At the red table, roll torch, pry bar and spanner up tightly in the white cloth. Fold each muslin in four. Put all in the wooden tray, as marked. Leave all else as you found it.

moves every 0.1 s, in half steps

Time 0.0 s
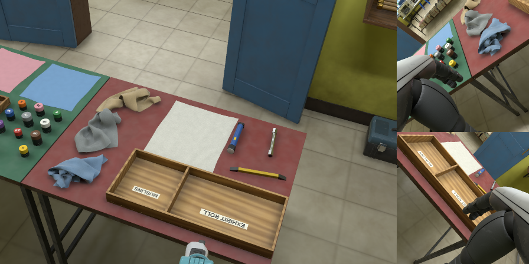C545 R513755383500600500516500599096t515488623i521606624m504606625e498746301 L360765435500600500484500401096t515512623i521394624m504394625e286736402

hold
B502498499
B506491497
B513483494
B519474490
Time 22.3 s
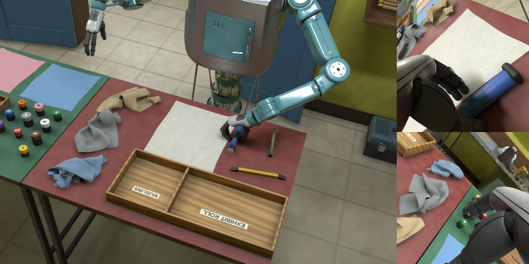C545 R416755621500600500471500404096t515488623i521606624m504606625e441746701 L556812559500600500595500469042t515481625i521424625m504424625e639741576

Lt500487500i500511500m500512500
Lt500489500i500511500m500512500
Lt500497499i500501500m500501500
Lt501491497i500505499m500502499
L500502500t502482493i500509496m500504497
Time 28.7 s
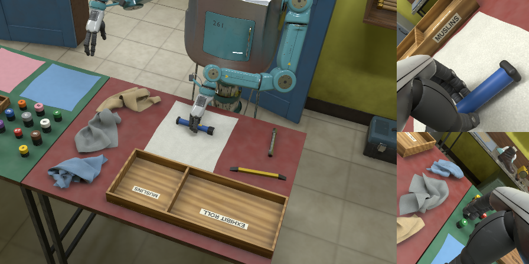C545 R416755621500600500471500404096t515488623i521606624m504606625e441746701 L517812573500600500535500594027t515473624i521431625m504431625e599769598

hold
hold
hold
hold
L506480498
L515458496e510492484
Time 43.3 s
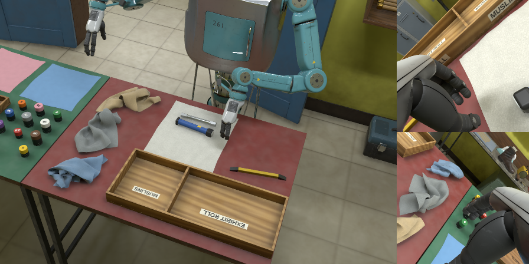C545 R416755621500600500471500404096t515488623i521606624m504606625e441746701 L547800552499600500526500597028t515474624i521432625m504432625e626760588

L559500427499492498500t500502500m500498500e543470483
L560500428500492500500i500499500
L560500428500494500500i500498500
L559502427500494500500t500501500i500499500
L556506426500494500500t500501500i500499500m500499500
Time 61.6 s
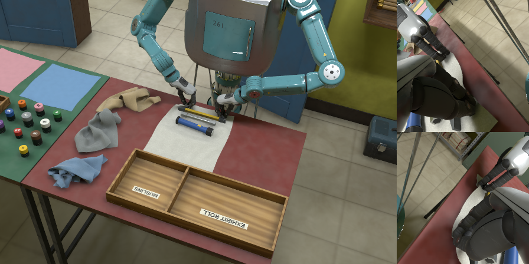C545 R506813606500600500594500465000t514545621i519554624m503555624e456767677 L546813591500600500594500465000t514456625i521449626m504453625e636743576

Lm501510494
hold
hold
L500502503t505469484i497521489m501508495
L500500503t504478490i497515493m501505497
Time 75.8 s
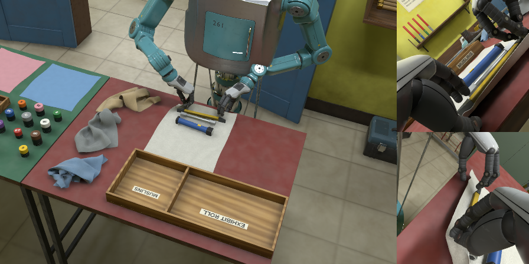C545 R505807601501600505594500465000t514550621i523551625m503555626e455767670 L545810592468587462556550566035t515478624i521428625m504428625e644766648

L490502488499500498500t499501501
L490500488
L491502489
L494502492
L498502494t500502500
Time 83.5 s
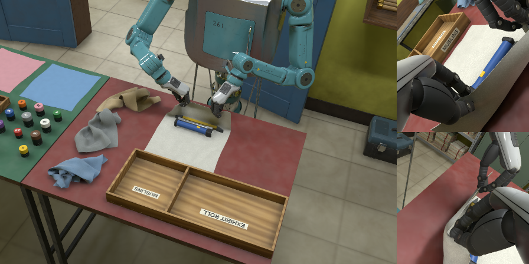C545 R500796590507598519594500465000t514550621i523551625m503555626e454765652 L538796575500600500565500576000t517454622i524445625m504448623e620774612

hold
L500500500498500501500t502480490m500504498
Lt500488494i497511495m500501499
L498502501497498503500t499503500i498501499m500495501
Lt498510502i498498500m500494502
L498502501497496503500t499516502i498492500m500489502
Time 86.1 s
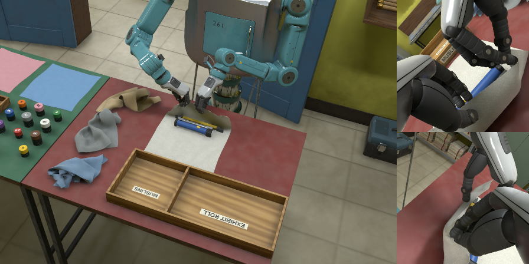C545 R500796590507598519594500465000t514550621i523551625m503555626e454765652 L522797582495600493554509584013t515467624i521439625m504439625e606776620

Lt500496500i500504500m500505500
Li500504500m500505500
Lt500496500i500504500m500505500
Lt500496500i500504500m500505500
Lt500496500i500504500m500505500
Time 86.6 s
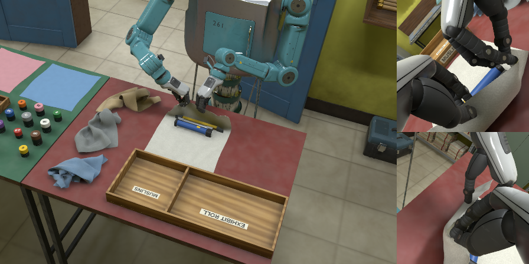C545 R500796590507598519594500465000t514550621i523551625m503555626e454765652 L522797582495600493554509584001t515461624i521445625m504447625e606776620

Lt500496500i500505500m500505500
Lt500495500i500505500m500505500
Lt500494500i500506500m500505500
Lt500493499i500506498
Lt501491497i500507498m501504498
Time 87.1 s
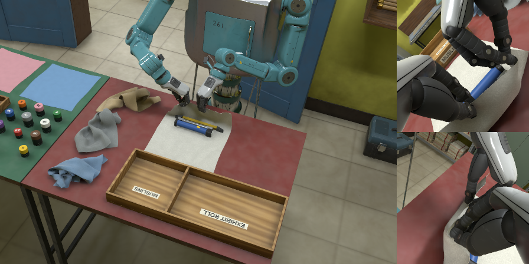C545 R500796590507598519594500465000t514550621i523551625m503555626e454765652 L522797582495600493554509584000t515461626i521449626m504451627e606776620

Lt502478491i498514494m501508495
Lt504467484i497521490m501512493
Lt505465482i497523489m501512493
hold
Lm500512493
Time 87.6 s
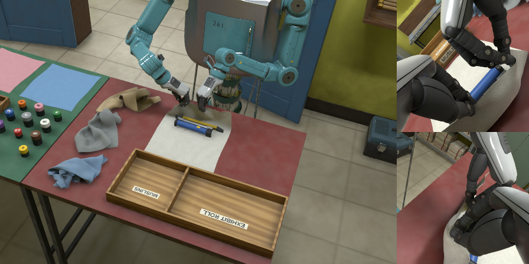C545 R500796590507598519594500465000t514550621i523551625m503555626e454765652 L522797582495600493554509584000t514457625i522452625m504453626e606776620

Lt505467483
hold
hold
hold
hold
hold
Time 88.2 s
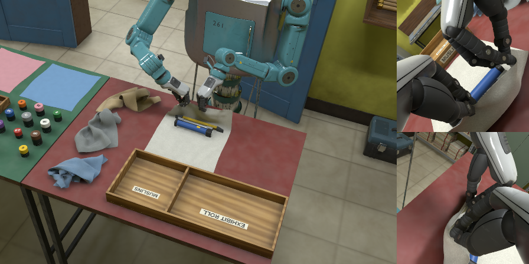C545 R501796590507598519594500465000t514550621i523551625m503555626e454765652 L522797582495600493554509584000t514458625i522452625m504455625e606776620

L499498498502500499500
L498494494502502499500
L498492494503502497500
L498492494503502497500
L498492494503504497500
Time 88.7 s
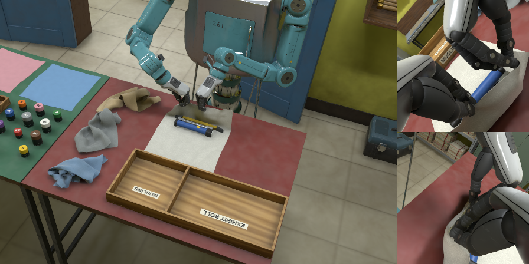C545 R500796590507598519594500465000t514550621i523551625m503555626e454765652 L522795581496600495555506583000t514458625i522452625m504455625e604776618

L498494494
L497496497502502499500
hold
hold
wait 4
Rt504518490i497484492m501490494
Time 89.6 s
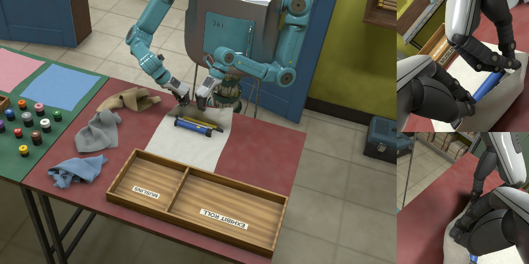C545 R500796590507598519594500465000t514550621i523551625m503555626e454765652 L522795581497600496556505583000t514457625i522451625m504455625e603776617

Rt503503497i498495496m501498497
Rt502486502i500508500m501506499
Rt503480504i500512501m502509500
Rt503477505i500514502m501508500
Ri499509501
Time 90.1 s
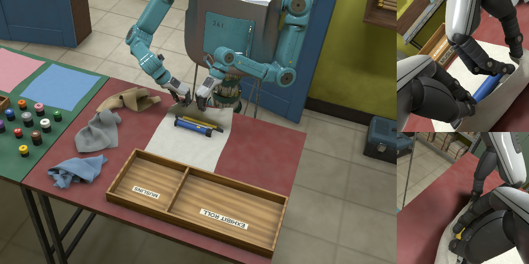C545 R500796590507598519594500465016t515533624i521563625m504564625e454765652 L522795581497600496556505583000t514457625i522451625m504455625e603776617

Rt500495501i500503500m500501500
Rt500501500i500499500
hold
hold
hold
R491496492505500496500t499498500i500502500m500502500
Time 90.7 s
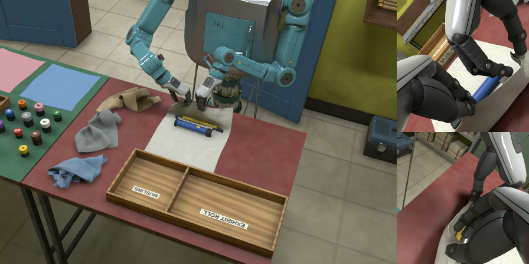C545 R500796590507598520594500465021t516529625i521565626m504565625e454765652 L522795581497600496556505583000t514457625i522451625m504455625e603776617

R479492481509500495500
R473492470513500494500t500494500i500506500m500506500
R471496461518500493500t500498500i500502500m500502500
R475504453519500492500t500494500i500506500m500506500
R480512447518500493500t500499500i500501500m500501500
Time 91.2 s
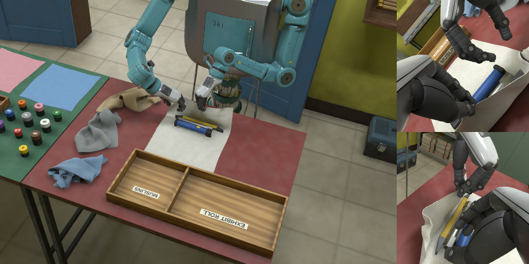C545 R494795580513593534594499465033t515523625i521571626m504571625e454762641 L522795581497600496556505583000t514457625i522451625m504455625e603776617

R485518443516500495500t500493500i500506500m500506500
R490522444516500495500t500499500i500501500m500501500
R503526449513500497500t500494500i500506500m500506500
R513526459510502500500t500499500i500501500m500501500
R523528468507504502500t500494500i500506500m500506500
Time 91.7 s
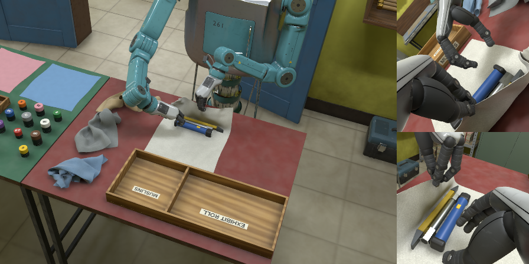C545 R494801568517588545594500465042t515519625i521576626m504575625e461755623 L522795581497600496556505583000t514457625i522451625m504455625e603776617

R531530475504506502500t500499500i500501500m500501500
R538530480503506503500t500494500i500506500m500506500
R539528484503506503500t500498500i500501500m500501500
R534524491t500493500i500506500m500506500
R526520497501504502500t500494500i500506500m500506500
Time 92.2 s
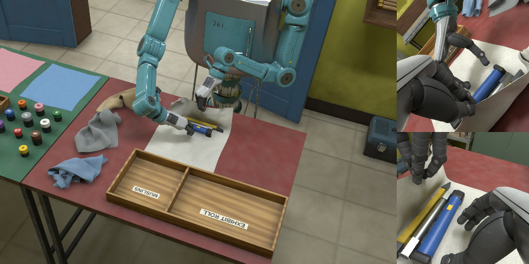C545 R503808564517586547592503461055t515512625i521582626m504582625e469754617 L522795581497600496556505583000t514457625i522451625m504455625e603776617

R521516504
R516514507
R512510508
R508508507
hold
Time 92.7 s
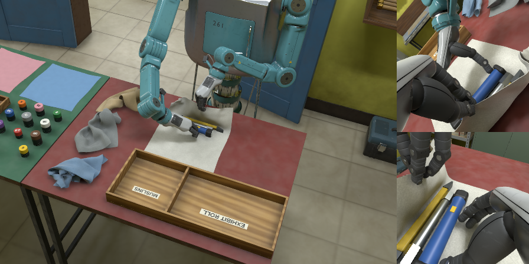C545 R507811565517586547591504460062t515509625i521586626m504586625e471756619 L522795581497600496556505583000t514457625i522451625m504455625e603776617

R501502502
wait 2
L499496498
Ri500500499 L499492496498500501500
L499490496
L499490496498500501500
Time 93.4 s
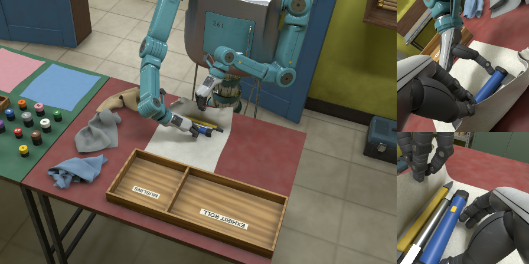C545 R507811565518586547591503460063t515508625i521586625m504586625e471756619 L521793580497600495556506583000t514457625i522451625m504455625e603776617

L497490497498500501500
L497490497
L497490497498500501500
L499490496
Rt501500500 L499490496497500503500
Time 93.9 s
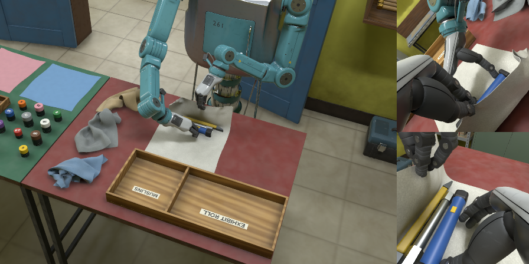C545 R507811566517586547591503460063t514508625i521586625m504586625e471756619 L521791579496600494556507583000t514458625i522451625m504455625e602776616

Ri500500501 L497490497
L497492497
L498492494
Rt501500499i501499500 L498492494
Ri501500500m500499500 L498492494
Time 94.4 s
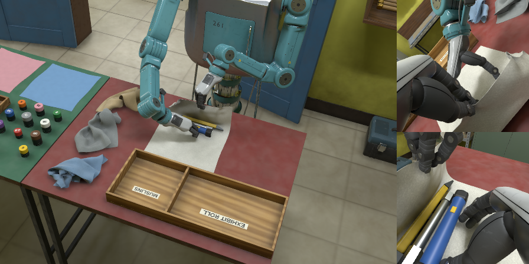C545 R507811565517586547591503460062t515508624i521585626m504586625e471756619 L520789578495600493556508583000t514458625i522451625m504455625e601775615

Rt501504500i500497500m500498500 L497492493
Rt500506501i500496500m500496500 L497492493
Rt500505501i500497500m500497500 L498492494
Rt500502500 L498492494
Ri500498500m500498500
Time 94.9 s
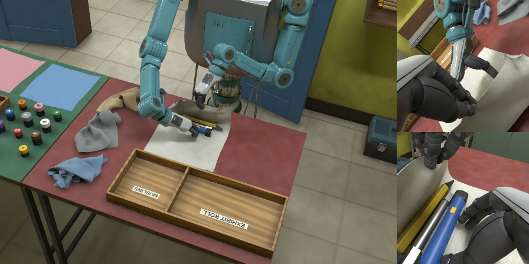C545 R507811565517586547591504460054t515513625i521583626m504583625e471756619 L520788576495600493556509583000t514458625i522451625m504455625e600775614

hold
Rt500497500i500502500m500503500
Rt500501500i501499500m500499500
Rt500501500
Rt500501500
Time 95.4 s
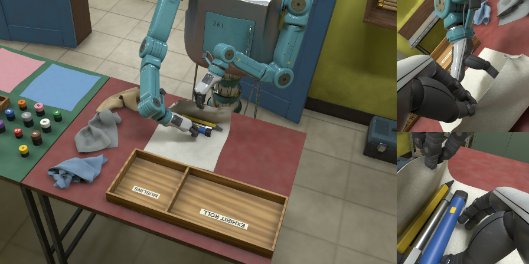C545 R507811565517586547591504460054t515513624i521582626m504581625e471756619 L520788576495600493556509583000t514458625i522451625m504455625e599775614

hold
Rt500495500i500504500m500505500
Rm500506500
Ri500505500m500507500
Rt500497500
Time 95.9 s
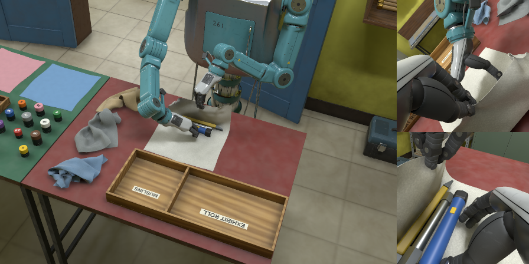C545 R507811566517586547591504460062t515509624i521586626m504587625e471756619 L520788576495600493556509583000t514458625i522451625m504455625e599775614

Rt501498500
Rt501498500
Ri501501500
hold
Rm500499500
Ri501499499
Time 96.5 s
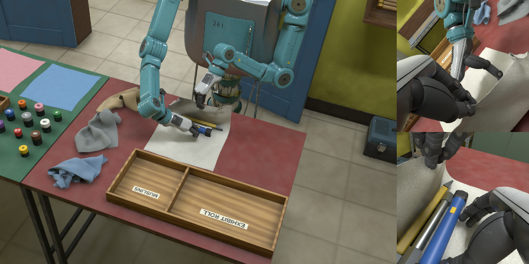C545 R507811566517586547591504460065t515507624i521587626m504588625e471756619 L520788576495600493556509583000t514458625i522451625m504455625e599775614

hold
R500502500t501500500
R500504500t500501500m499498500
Ri500499500
R500506503
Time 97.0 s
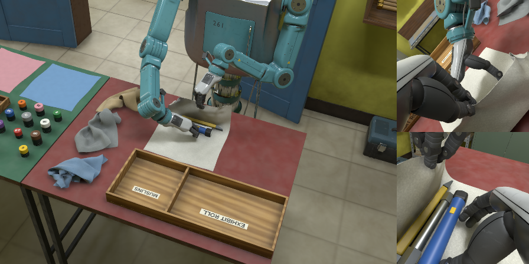C545 R507811565518586547591503460064t515507624i521586625m504586625e471756618 L520788576495600493556509583000t514458625i522451625m504455625e599775614

Ri500499501
R498508501
hold
R500500500500500500500m499499500
R498500501
R498500501501500502500
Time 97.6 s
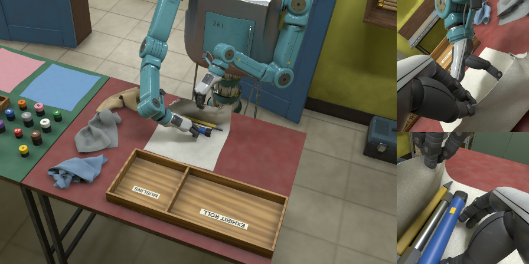C545 R507811565519587546592502460063t515508624i521585626m504585625e471756619 L520788576495600493556508583000t514458625i522451625m504455625e599775614

Rm499499501
hold
hold
hold
hold
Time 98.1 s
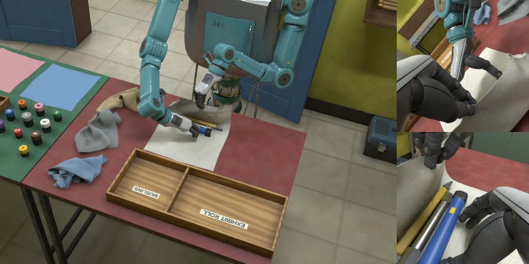C545 R507811565518587547591503460063t515508624i521585626m504585626e471756619 L520788576495600493556509583000t514458625i522451625m504455625e599775614

R500502503 L499496498
L499494496
Rm501500500 L499492496
L499492496
L496490495
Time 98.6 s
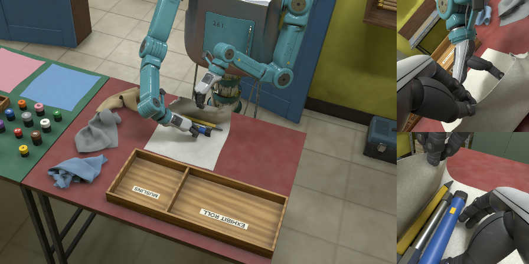C545 R507811565518587547591503460063t515508624i521585626m504585625e471756619 L520786575495600493556508583000t514458625i522451625m504455625e599775613

L496490495
L498492494
Rm500501500 L499494496
L498494494
L498494494
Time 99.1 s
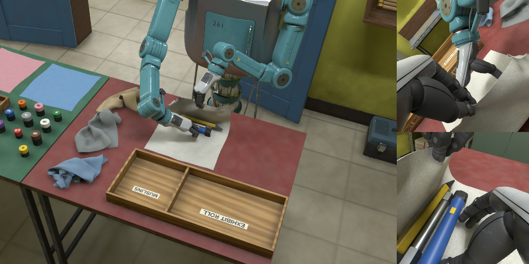C545 R507811565518587547591503460063t515508624i521585626m504585625e471756619 L519785573495600493556509583000t514458625i522451625m504455625e597774612

Rm499501500 L498494494
L498494494
Ri501500499
hold
hold
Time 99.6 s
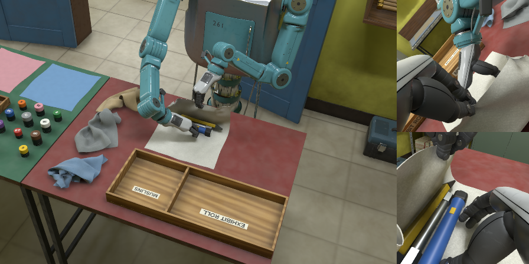C545 R507811566518586547591503460063t515508624i521585625m504585625e471756619 L519784573495600493556508583000t514458625i522451625m504455625e597774611

hold
hold
R500504500i500500501
hold
R500506500
hold
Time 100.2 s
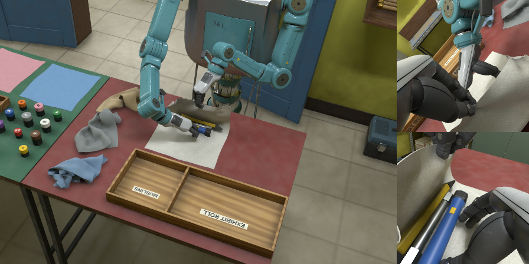C545 R507811565518587547592502460062t515508624i521585625m505585625e471756619 L519784573495600493556509583000t514458625i522451625m504455625e597774611

R498508501
Rm499502501
hold
hold
Rm498502501
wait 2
Rm498503501 L499498496
L498496494
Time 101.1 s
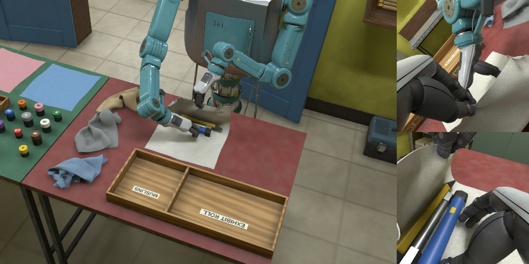C545 R507812565519587546592502460063t515508624i521585626m505585625e471756619 L519784572495600493556509583000t514458625i522451625m504455625e597774611

R500508503m497503502 L497494493
L497494493
L498494494500502500500
L498494494
Rm497504501 L498496491
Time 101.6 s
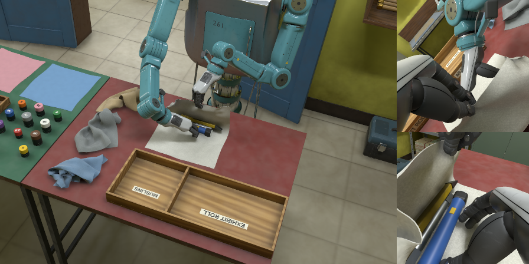C545 R507811565519587546592502460062t515508624i521585626m504584625e471756619 L518782571495600493556509582000t514458625i522451625m504455625e596773610

L497498493
R498508501 L497498493
Rm497505501 L495498491
L497500490
L498500491
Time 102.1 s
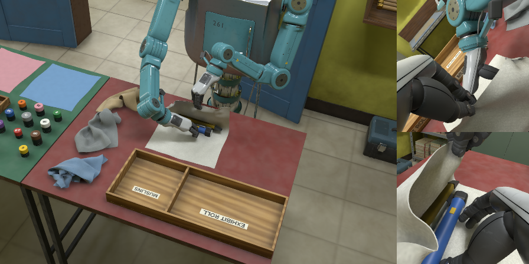C545 R507811565519587546592502460063t515508624i521586626m504585625e471756619 L517782569495600493556509582000t514458625i522451625m504455625e595773608

L498500494
hold
hold
hold
R492502499501502504500m498505501
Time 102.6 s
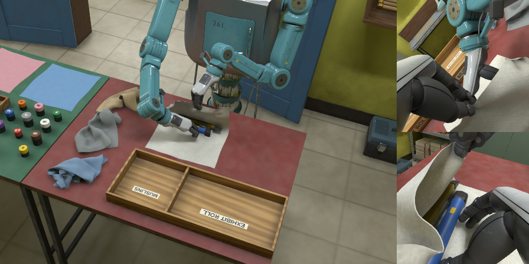C545 R507811565519587546592502460063t515508624i521586626m504585625e471756619 L517782568495600493556509582000t514458625i522451625m504455625e594772608

R482494497501504507500
R471486495499504508500
R462478497498506510500m499500500 L500500500499500498500
R451474503496514511500m501497500 L499502498
R442474511494520512500t500499500m502497499 L500502497502500499500
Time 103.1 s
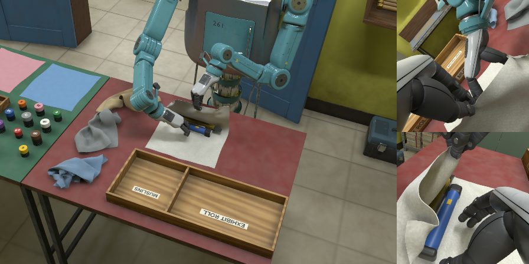C545 R497807565515589543588508452064t515508624i521586626m503588626e465757622 L517782568496600493556508582000t514457625i522451625m504455625e594772608

R433472516493524513500m502497499 L499502496503500497500
R430472518493524516500i500501500 L498504494503500497500
R429474521494524515500 L498504494503500497500
R435476522493526513500m500501500 L497504493505500496500
R445478521493528511500 L494508489506500495500e492492483
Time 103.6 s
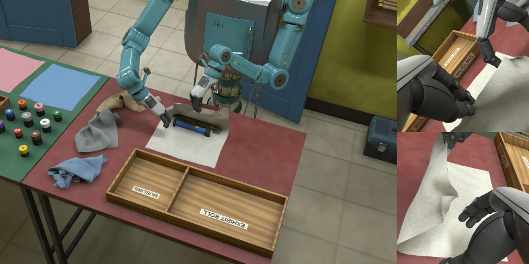C545 R479800570511594533573515433064t515507624i521586626m504587625e452758637 L516784566498600497556504582000t514457625i522451625m504455625e593772607

R458478521493528508500t500499500i500501500 L494510487509500495500e493488475
R469480519494530502500 L495512484511500494500e490486469
R477484519493532501500t500498500i500502500m500501500 L492512481512500493500e486482467
R481484518493534501500i500501500 L491512479512500490500e484480467
R485484520493534501500i500501500m500501500 L491512479512500490500e483478470
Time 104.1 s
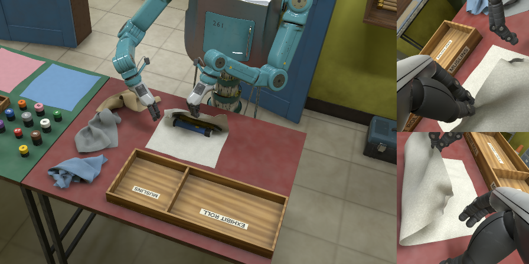C545 R472795575517596523549512414067t515506624i521588626m504588625e446760651 L515787562506600507556491582000t514457625i522451625m504455625e590767599

R488486520493534501500m500501500 L494514479514500492500e485480471
R489486519492532499500t500499500i500501500m500501500 L494516479512500493500e487480472
R493490516489530496500m500501500 L492518481512498493500e487480474
R495492517486530496500t500498500i500501500m500501500 L492520483512498493500e486480476
R498494517485530497500i500501500m500501500 L493522485512498493500e485480479
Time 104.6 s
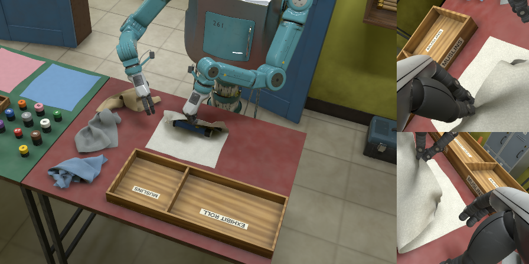C545 R470792579524597507522501403070t515505624i521589626m504589625e447762666 L513792558513597519554477581000t515457625i522451625m504455625e586762592

R501494517483530495500i500502500m500502500 L495522484512498493500e486480480
R503494516483530495500m500501500 L495522484512498493500e484480480
R503496516483530495500t500499500m500501500 L493524485512498493500e484480480
R503496516483528495500 L493524485511496491500e482478481
R503496516483526495500m500501500 L496526485511496491500e482476484
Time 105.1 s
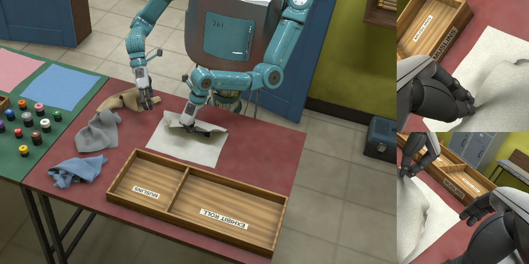C545 R471790582527595485495486401072t515503624i521590626m504590625e455766682 L512798554520593530550464579000t515457624i522451625m504455625e581757587

R504496515482524494500 L497528490512496493500e485476484
R508496514481522492500t500499500i500501500m500501500 L497530493515496493500e485476481
R508498514482520491500 L498530494514496492500e482474481
R507498512482518491500 L499530496512496493500e482474484
R510498510485514494500 L499528498511498494500e482478491
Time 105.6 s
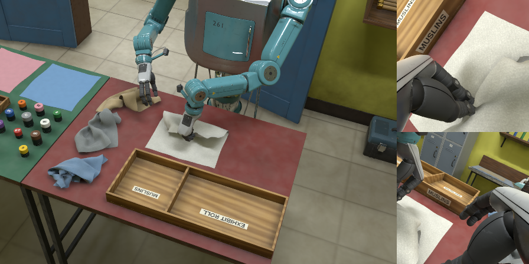C545 R473789585530589464475471407074t515503625i522591626m504591625e469769694 L511805553525587542544451575000t515457624i522451625m503454625e577750582

R511500507490512498500 L500528500509498495500e483482495
R511500504493510498500 L501524502507500497500e485486497
R511500501494508499500 L503522503507500497500e489490499
R510502502497506500500 L501518504506500498500e489492499
R508502501497504500500 L500514503503500497500e492494499
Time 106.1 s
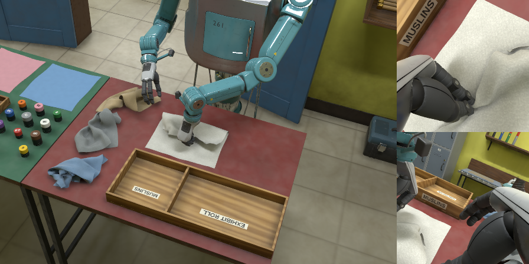C545 R475789586527586458468466411074t515503625i522591626m504591625e478770698 L512811554528583548542445572000t513456624i522452625m503452626e573746581

L501506502t506468484e496496498
hold
hold
L500502500
hold
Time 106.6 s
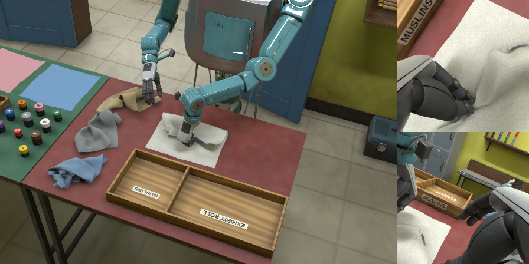C545 R476789586527586457468466412074t515503625i522591626m504591625e480770698 L512812554528583548542445572000t513456624i522452625m503452626e573745581

hold
hold
hold
hold
Li496521489
hold
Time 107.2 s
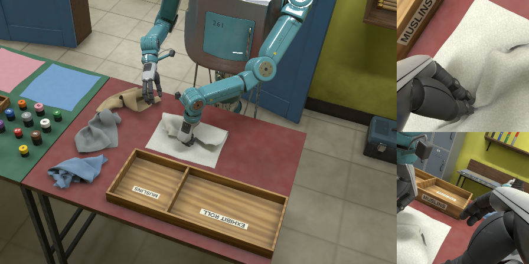C545 R476789586527586457468466412074t515503625i522591626m504591625e480770698 L512812554528583548542445572000t513455624i522452625m503451626e573745581

hold
hold
hold
hold
hold
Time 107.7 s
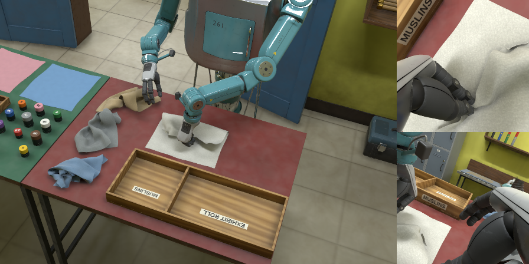C545 R476789586527586457468466412074t515503625i522591626m504591625e480770698 L512812554528583548542444572000t513455624i522452625m503452626e572745581

hold
hold
hold
hold
hold
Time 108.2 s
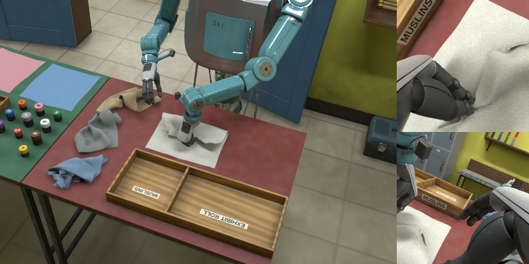C545 R476789586527586457468466412074t515503625i522591626m504591625e480770698 L512812554528583548542445572000t513456624i522452625m503452626e573745581

hold
hold
hold
hold
hold
